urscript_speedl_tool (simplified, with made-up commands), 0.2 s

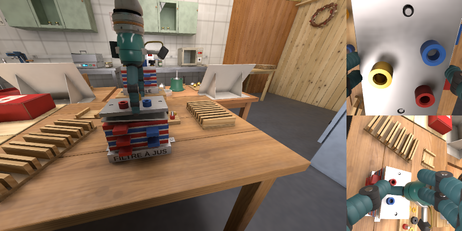R -54 -99 189, -70 67 25, -28 -58 76, 30, tips 0 -24 145, 12 23 147, -12 23 146. L -97 103 295, -4 100 0, 22 1 -98, 93, tips 0 55 146, 12 -55 147, -12 -55 148. Base. Head 28 27. Camera 253, 0 45 89, 100 0 0

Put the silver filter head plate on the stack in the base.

right: speedl(in_tool([0.000, 0.000, 0.000, 0.00, 0.00, 0.00]), a=5)
right: rq_move(194)
right: set_thumb([0.000, 0.000, 0.000])
right: set_index([0.000, 0.000, 0.000])
right: set_middle([0.000, 0.000, 0.000])
left: speedl(in_tool([0.002, -0.001, 0.009, 0.00, 0.00, 0.00]), a=5)
left: rq_move(96)
left: set_thumb([0.000, 0.000, 0.000])
left: set_index([0.000, 0.000, 0.000])
left: set_middle([0.000, 0.000, 0.000])
set_base([0.000, 0.000, 0.00])
set_head([0.00, 0.00])
